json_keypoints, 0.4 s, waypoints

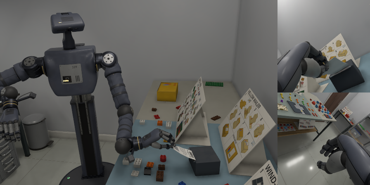R 499 -200 201, 23 6 -97, 94 25 24, 21, tips 15 29 125, 21 65 125, 4 65 125, -12 66 122, -28 67 109. L 588 488 135, 2 86 -50, -2 -50 -86, 0, tips 16 -42 123, 21 -53 126, 3 -53 125, -12 -48 121, -27 -49 110. Base. Camera 1438 276 726, -93 8 -36, 11 99 -5
{"right": {"points": [471.0, -207.6, 317.4, 480.1, -205.1, 196.0, 518.2, -194.9, 205.9], "thumb": [15.1, 29.4, 124.7], "index": [21.1, 64.9, 124.9], "middle": [3.9, 65.2, 125.4], "ring": [-12.3, 65.5, 121.8], "little": [-27.5, 67.3, 109.4]}, "left": {"points": [584.9, 384.1, 195.6, 587.4, 482.8, 126.7, 587.7, 492.8, 144.0], "thumb": [15.7, -42.0, 123.3], "index": [20.8, -52.8, 125.7], "middle": [3.5, -52.6, 125.2], "ring": [-11.7, -47.9, 120.9], "little": [-27.4, -49.4, 109.5]}, "base": [0.0, 0.0, 0.000]}

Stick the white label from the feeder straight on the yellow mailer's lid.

{"right": {"points": [471.0, -207.0, 317.7, 480.1, -204.6, 196.3, 518.3, -194.3, 206.3], "thumb": [15.3, 29.1, 124.8], "index": [21.1, 65.1, 125.5], "middle": [3.8, 65.2, 124.8], "ring": [-12.3, 65.5, 121.9], "little": [-27.6, 67.8, 109.3]}, "left": {"points": [579.3, 358.7, 258.2, 585.6, 457.1, 189.2, 586.3, 467.2, 206.5], "thumb": [16.7, -52.9, 119.4], "index": [20.2, -45.0, 122.8], "middle": [3.8, -49.1, 123.7], "ring": [-12.3, -48.0, 121.0], "little": [-27.4, -49.3, 109.5]}, "base": [-0.1, 0.0, 0.000]}
